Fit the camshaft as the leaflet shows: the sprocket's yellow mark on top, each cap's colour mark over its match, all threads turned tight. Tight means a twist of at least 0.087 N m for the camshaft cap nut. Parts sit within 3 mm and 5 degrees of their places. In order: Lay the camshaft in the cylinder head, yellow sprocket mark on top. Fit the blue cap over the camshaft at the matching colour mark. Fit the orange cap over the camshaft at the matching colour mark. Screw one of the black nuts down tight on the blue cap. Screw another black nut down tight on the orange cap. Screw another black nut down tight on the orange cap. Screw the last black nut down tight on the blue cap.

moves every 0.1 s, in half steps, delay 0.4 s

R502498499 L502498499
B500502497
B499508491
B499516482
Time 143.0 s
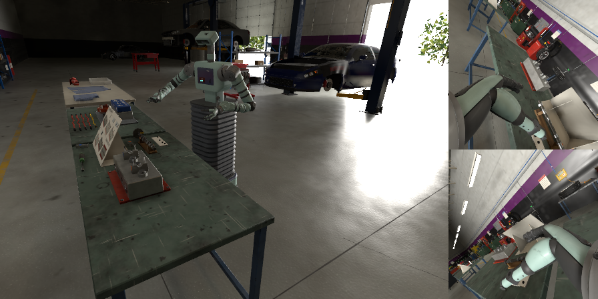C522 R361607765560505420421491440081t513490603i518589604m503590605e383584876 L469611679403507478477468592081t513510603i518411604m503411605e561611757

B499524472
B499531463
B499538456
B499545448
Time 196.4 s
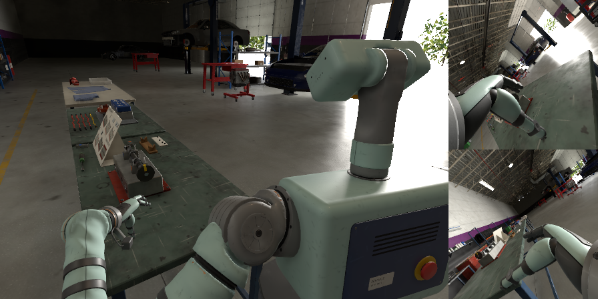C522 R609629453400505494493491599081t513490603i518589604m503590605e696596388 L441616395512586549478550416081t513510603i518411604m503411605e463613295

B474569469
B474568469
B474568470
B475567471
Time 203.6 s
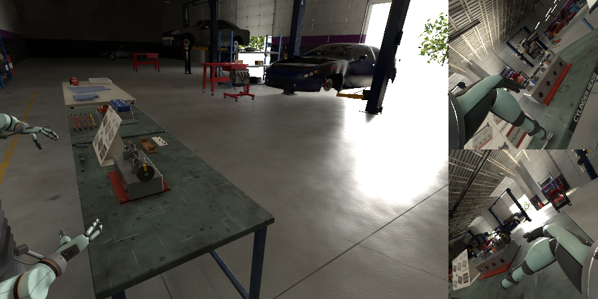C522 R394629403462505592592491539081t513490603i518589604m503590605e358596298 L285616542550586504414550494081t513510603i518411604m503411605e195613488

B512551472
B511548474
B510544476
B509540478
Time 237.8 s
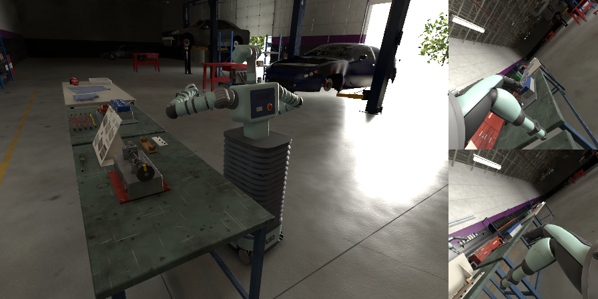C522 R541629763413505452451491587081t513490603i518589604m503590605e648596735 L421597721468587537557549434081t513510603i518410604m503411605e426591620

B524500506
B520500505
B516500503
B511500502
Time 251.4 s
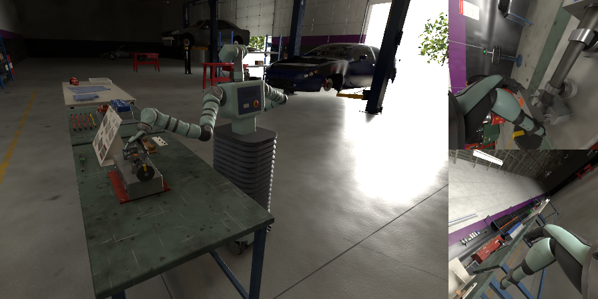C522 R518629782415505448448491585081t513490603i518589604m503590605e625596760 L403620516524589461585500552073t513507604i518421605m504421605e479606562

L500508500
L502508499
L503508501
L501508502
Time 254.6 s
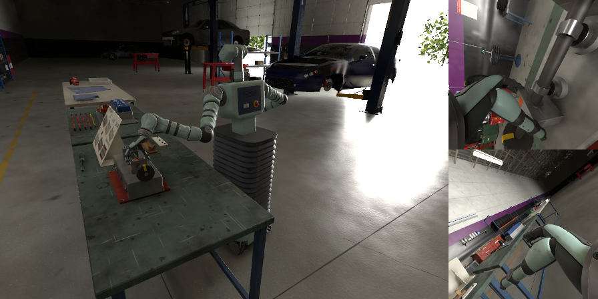C522 R518629782415505448448491585081t513490603i518589604m503590605e625596760 L403627516524589461585499552081t513511603i518417605m503417605e480608564

hold
L502486499
L502472499
L502456499
L502446499
L500450500
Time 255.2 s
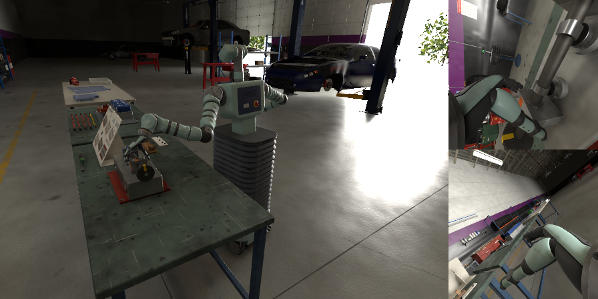C522 R518629782415505448448491585081t513490603i518589604m503590605e625596760 L403627516524589461585499552081t513511603i518411604m503411605e480608564

L500462500
L500478500
hold
hold
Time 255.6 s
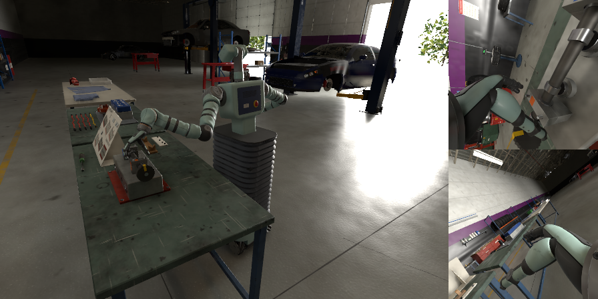C522 R518629782415505448448491585081t513490603i518589604m503590605e625596760 L403619516524589461585499552081t513511603i518411604m503411605e479605562

hold
hold
hold
Li499500500m500505500
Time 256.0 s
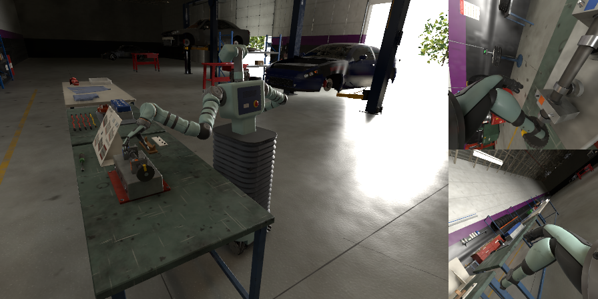C522 R518629782415505448448491585081t513490603i518589604m503590605e625596760 L403614516524589461585499552081t513511603i518411604m503411605e478603561

Li498500500m500525496
Li496500500m501545479
Li496500500m502543465
Lm503525464
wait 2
Lm500500497
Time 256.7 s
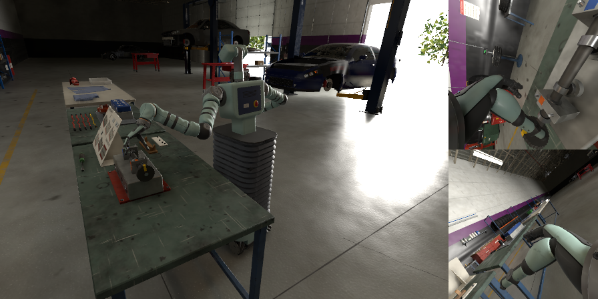C522 R518629782415505448448491585081t513490603i518589604m503590605e625596760 L403614516524589461585499552074t513511603i516411604m503439600e478603561

L501496502501502502500t500497501i500507502m500500498
L492490513499508504500t500492501i500513496
L480482529501518508500t500489498i500515490
L470478552502536512500t499489493i500512486
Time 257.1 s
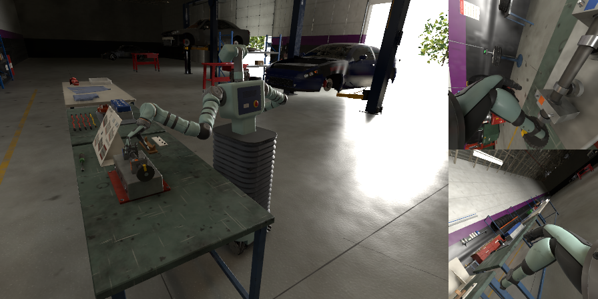C522 R518629782415505448448491585081t513490603i518589604m503590605e625596760 L403614516524589461585499552061t513511603i513411604m505464564e478603561

L466478572503552516500t499488488i500509491
L469482586503558516500t500489489i501510496
L472488595504560513500t501489492i501510499
L475496605505562509500t501490497i501505500e510522512
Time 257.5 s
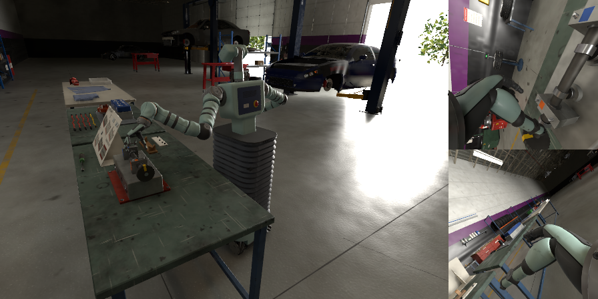C522 R518629782415505448448491585081t513490603i518589604m503590605e625596760 L401612519519590460589502546046t513503604i513425601m505463562e478603561

L475500613504562507500i500505500e502522512
L480506616503558503500t500497500i500504500e497516509
L485512618502554499500e494512508
L489514617503552495500t500499500e487508506
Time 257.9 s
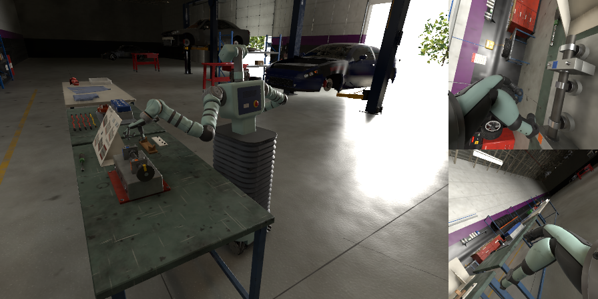C522 R518629782415505448448491585081t513490603i518589604m503590605e625596760 L393609538492591459599512506025t513488592i514438592m505464562e482607563

L493518616502550493500t500497500
L495522615501546491500t501496500
L499526616503544489500t500499499i500502499
L503530615502544487500t500496498i501505498m500500498e464498505
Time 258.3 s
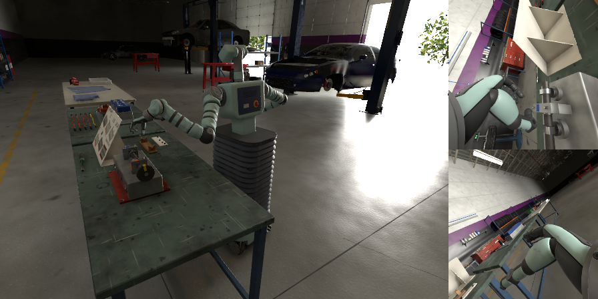C522 R518629782415505448448491585081t513490603i518589604m503590605e625596760 L387611563473591468592514464016t514482591i514443592m505464562e482610565

L505530614501542485500t500500499i500501500m499500500e456500508
L507532613503538482500t500496499i500503499m500500499e452498509
L511536612503536482500t500500501i499497501m500500501e450498514
L512540610503534482500e447504519
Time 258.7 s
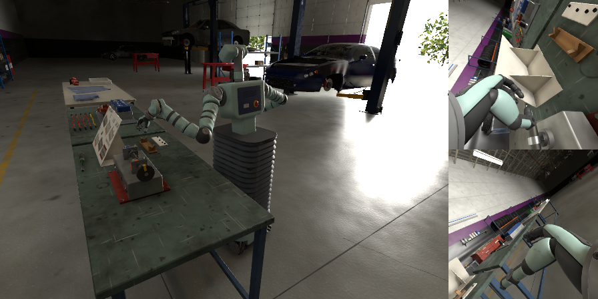C522 R518629782415505448448491585081t513490603i518589604m503590605e625596760 L386616589470593479575509435013t514479591i514444591m505464562e477610565

L516542608505532482500e445508526
L518544608505530482500e447510530
L521546605505526482500e449516537
L525550603505516484500
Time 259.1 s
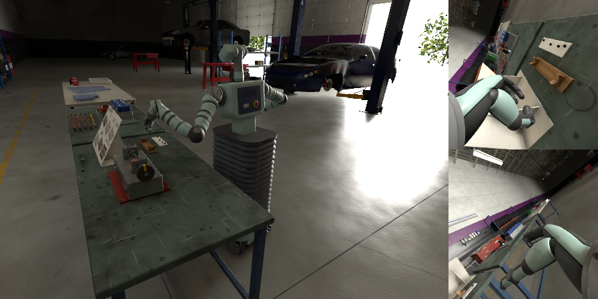C522 R518629782415505448448491585081t513490603i518589604m503590605e625596760 L387624614476596487554502416009t514476590i515446591m505464561e466610568

L526552601506508487500
L529556598507504489500e482544554
L531558591507500489500e492550559
L528554573505500490500e501544550
